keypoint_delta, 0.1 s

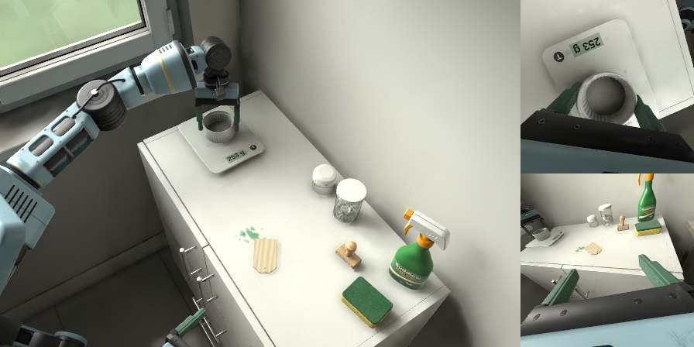R -73 875 297, 57 33 75, 79 0 -61, 108. L -119 934 897, -1 95 -32, -100 0 5, 90. Camera 984, 0 79 61, 100 0 0

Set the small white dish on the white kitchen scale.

R500500500 L500501500480499501520499499
